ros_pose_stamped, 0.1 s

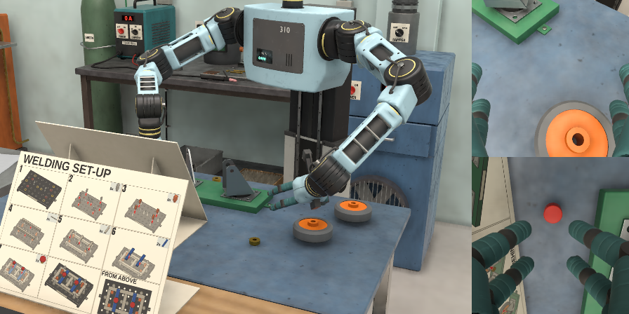R 496 -127 866, 0 0 -100, -94 -35 0, 30, tips 19 -23 131, 19 23 131, -19 23 131, -19 -24 131. L 359 289 901, -42 -71 -57, -86 50 0, 112, tips 19 66 131, 19 -66 131, -19 -66 131, -19 65 131. Base. Camera 1481 1164 1495, -68 -66 -33, -70 71 1
right_pose: {position: {x: 0.4955, y: -0.1266, z: 0.8658}, orientation: {x: -0.821, y: 0.571, z: -0.001, w: 0.000}}
right_gripper: {position: 0.0303}
right_thumb: {thumb_x: 0.0186, thumb_y: -0.0233, thumb_z: 0.1313}
right_index: {index_x: 0.0186, index_y: 0.0231, index_z: 0.1309}
right_middle: {middle_x: -0.0186, middle_y: 0.0233, middle_z: 0.1313}
right_ring: {ring_x: -0.0186, ring_y: -0.0235, ring_z: 0.1312}
left_pose: {position: {x: 0.3586, y: 0.2891, z: 0.9013}, orientation: {x: 0.441, y: -0.767, z: 0.232, w: 0.404}}
left_gripper: {position: 0.1117}
left_thumb: {thumb_x: 0.0188, thumb_y: 0.0660, thumb_z: 0.1312}
left_index: {index_x: 0.0186, index_y: -0.0655, index_z: 0.1310}
left_middle: {middle_x: -0.0186, middle_y: -0.0658, middle_z: 0.1314}
left_ring: {ring_x: -0.0186, ring_y: 0.0652, ring_z: 0.1310}
base: {forward: 0.0000, left: 0.0000, turn_left: 0.000}

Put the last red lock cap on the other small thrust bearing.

right_pose: {position: {x: 0.4958, y: -0.1263, z: 0.8633}, orientation: {x: -0.821, y: 0.571, z: -0.001, w: 0.001}}
right_gripper: {position: 0.0305}
right_thumb: {thumb_x: 0.0186, thumb_y: -0.0235, thumb_z: 0.1314}
right_index: {index_x: 0.0186, index_y: 0.0235, index_z: 0.1310}
right_middle: {middle_x: -0.0186, middle_y: 0.0231, middle_z: 0.1312}
right_ring: {ring_x: -0.0186, ring_y: -0.0238, ring_z: 0.1312}
left_index: {index_x: 0.0186, index_y: -0.0658, index_z: 0.1309}
left_ring: {ring_x: -0.0186, ring_y: 0.0655, ring_z: 0.1309}
base: {forward: -0.0001, left: 0.0000, turn_left: 0.000}
